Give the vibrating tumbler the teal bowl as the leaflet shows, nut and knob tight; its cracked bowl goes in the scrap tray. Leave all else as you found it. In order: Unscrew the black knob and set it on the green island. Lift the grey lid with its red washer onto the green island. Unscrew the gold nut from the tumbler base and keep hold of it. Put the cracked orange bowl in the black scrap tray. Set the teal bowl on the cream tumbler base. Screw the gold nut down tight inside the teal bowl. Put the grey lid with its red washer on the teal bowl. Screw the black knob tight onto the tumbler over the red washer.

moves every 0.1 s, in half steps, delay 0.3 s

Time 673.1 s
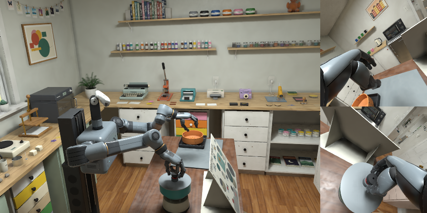C518 R510691547499600500598501478039t517519624i526575625m506575624r487540566e402646515 L544677661545589503411545493044t516483623i526423625m506423625r485423621e474704723

R502502500502404500500
R502502502502398500500
R501500504502394500500
R501500504502390500500
R501502504502392500500
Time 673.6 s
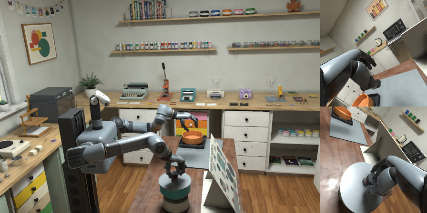C518 R510692547499600498579501561039t517519624i526575625m506575624r487540566e404646515 L544677661545589503411545493044t516483623i526423625m506423625r485423621e474704723

R501502504502392502500
R499502506502398502500
R499502506502414502500
R499502504500442502500e552502531
R500502502499472504500
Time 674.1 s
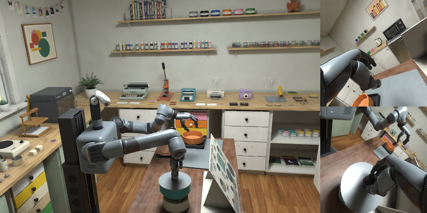C518 R510692547501600499492501600039t517519624i526575625m506575624r487540566e427646522 L544677661545589503411545493044t516483623i526423625m506423625r485423621e474704723

hold
hold
hold
Rt500505500i499494500m500495500
hold
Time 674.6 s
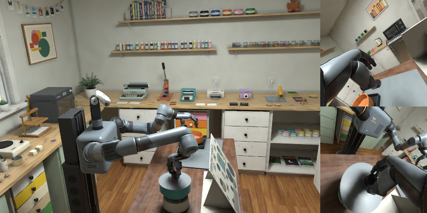C518 R510691548500600500449500586039t517519624i526575625m506575624r487540566e439647528 L544677661545589503411545493044t516483623i526423625m506423625r485423621e474704723

Rt500505500i499494500
Rt499500500i499493500m500495501
Ri500498499m500496500
Ri500499499m500495500
Rt501506499i500495499m500499499
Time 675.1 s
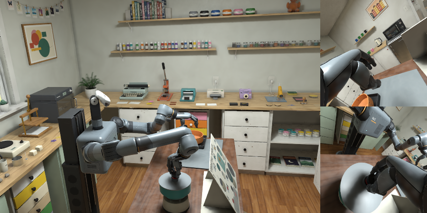C518 R510692547499600500449500586030t517522624i526569625m506570624r487540566e439647528 L544677661545589503411545493044t516483623i526423625m506423625r485423621e474704723

Rt501512498i499492499m500497499r500500498
Rt501513497i499491498m500496498r500500497
hold
R500502500500512500500t501511498r500500497
R500502500500538500500r500500497
R502502500500564500500
R502502498500586500500t501513497m500495498r500500497e426486466
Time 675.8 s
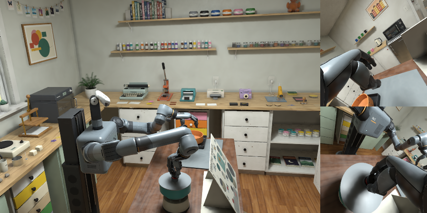C518 R510692548499600500449500586027t517523623i525567625m506567625r487540564e439647528 L544677661545589503411545493044t516483623i526423625m506423625r485423621e474704723

R502502498500602500500i499491498
R502504498500606500500t502515497i499490498m500494498r500501497
R500504498500606500500
R501504496500606500500e408502480
R501504496500604500500r500501499
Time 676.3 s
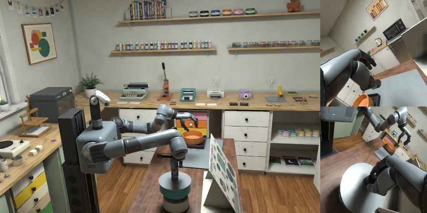C518 R510692548499600499510501599027t516523623i525567625m506567624r487540559e424646520 L544677661545589503411545493044t516483623i526423625m506423625r485423621e474704723

R501504496500600500500
R501504496500598500500
R501504496498596500500
R498504498498598500500
R498504498498602500500
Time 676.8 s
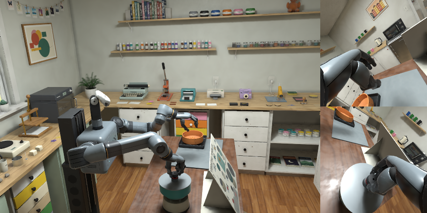C518 R510691547499600500587501549027t517524624i525567625m506567624r487542557e403648515 L544677661545589503411545493044t516483623i526423625m506423625r485423621e474704723

R498502498500606502500e538470515
R498502498500608502500
R498502498498608502500
R496502497498606502500e577452541
R496502499500604502500
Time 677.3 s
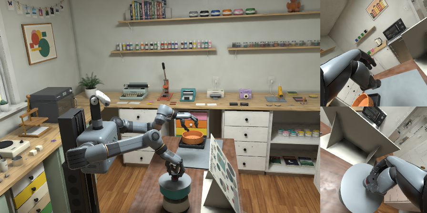C518 R510691547499600501592501461027t517524624i525568625m506567624r487542557e404646515 L544677661545589503411545493044t516483623i526423625m506423625r485423621e474704723

R496502499500604502500
R496502499500604502500e577470559
R496502501500606502500t500515496r500501499e572466568
R498502502500602502500e560460579
R498502502500586502500e547470569
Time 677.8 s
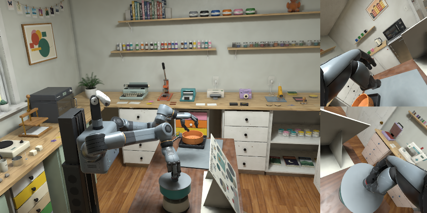C518 R510691547500600501519501402027t518523624i525567625m506567624r487542557e424636526 L544677661545589503411545493044t516483623i526423625m506423625r485423621e474704723

R498502502500568502500e535478557
R498502502500538500500
R498500502500514500500
hold
hold
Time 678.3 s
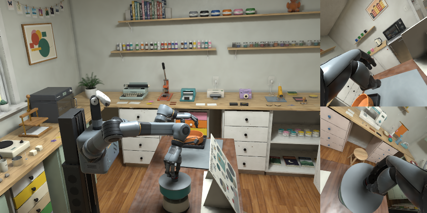C518 R510692547500600500438500421027t517523624i525566625m506566624r486543556e439628544 L544677661545589503411545493044t516483623i526423625m506423625r485423621e474704723

R498502502500496500500t501512498i500493499m500496499
R498502502502492498500t500504500i500498500m500499500
R498500502502480498500t500499500i500501500m500501500
R498502502500462500500t500499500m500501500
R498502502500432500500t499498500i500502500m500502500e459488474
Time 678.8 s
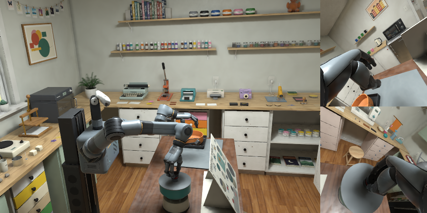C518 R510692547500600499433499425027t517523624i525567625m506567624r486543556e440628545 L544677660545589503411545493044t516483623i526423625m506423625r485423621e474704723

R500502500500406498500t499498500i500502500m500503500
R500502500500392498500t499496500i501507500m500506500r500499502
R500502500500390498500t500498499i501507499r500499505
R502502500502392498500t500500499i500504499m500504500r500499505
R502502500500390498500r500499505
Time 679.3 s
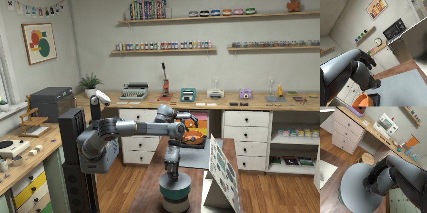C518 R510691547499600500474500403033t517520624i526569626m506569624r486543556e432627539 L544677661545589503411545493044t516483623i526423625m506423625r485423621e474704723

R502502500500390498500t500501500r500499505
R502502500500390498500r500499505
R502502500501388496500
R502502502503390496500
R502502502503396496500
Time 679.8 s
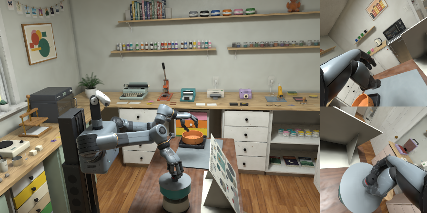C518 R510691547498600500567501426039t517518623i526575625m506574624r487541563e411637521 L544677661545589503411545493044t516483623i526423625m506423625r485423621e474704723

R504500501501400496500
R504500501501404496500
R502500500500404498500
R502500500500402498500
R504498503502396498500
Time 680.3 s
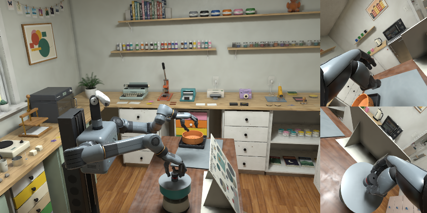C518 R510692547498600500599502513039t517519623i526575625m506575624r487541566e400647515 L544677660545589503411545493044t516483623i526423625m506423625r485423621e474704723

R503498504502392498500
R503500504503390496500
R502500502500390498500
R500500502500390498500
R499502504500398498500
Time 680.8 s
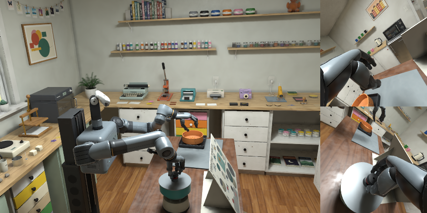C518 R510692547499600499550501586039t517519623i526575625m506575624r487541566e413644517 L544677660545589503411545493044t516483623i526423625m506423625r485423621e474704723

R502502502500416500500e573506540
R502502500500442500500
R500500500500470500500
R498502500
hold
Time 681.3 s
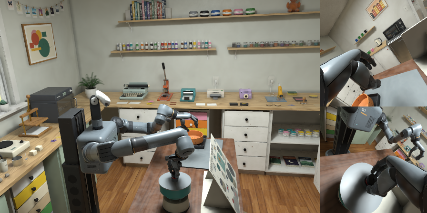C518 R510692548500600500461500592039t517519623i526575625m506575624r487541566e436647526 L544677661545589503411545493044t516483623i526423625m506423625r485423621e474704723

hold
Rt500505500i500495500m500495500
hold
Ri500495500m500495500
Rt500499500i500495500m500495500
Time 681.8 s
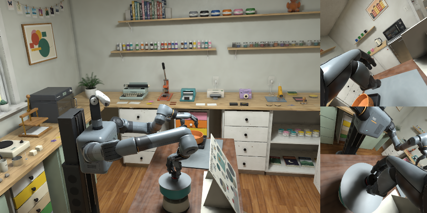C518 R510692547500600500449500586039t517519623i526575625m506575624r487541566e438647528 L544677661545589503411545493044t516483623i526423625m506423625r485423621e474704723

Ri500495500m500495500
Ri500499500m500495500
Rt501505499i500498499m500499499
Rt501511498i500496498m500497498r500500498
Ri500495499r500500497
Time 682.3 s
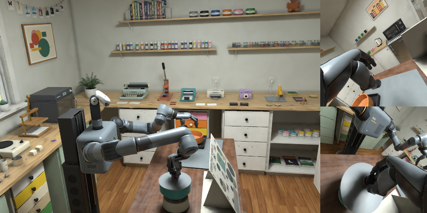C518 R510692548500600500449500586030t516521623i525568625m506567625r487541566e438647528 L544677661545589503411545493044t516483623i526423625m506423625r485423621e474704723

Rm500496498
R500502502500512500500i500494499m500495499r500500497
R502502500500538500500t501509499r500500497
R500502500500566500500t501510499e449488473
R500502498500588500500t501511498i500494498m500495498r500500497
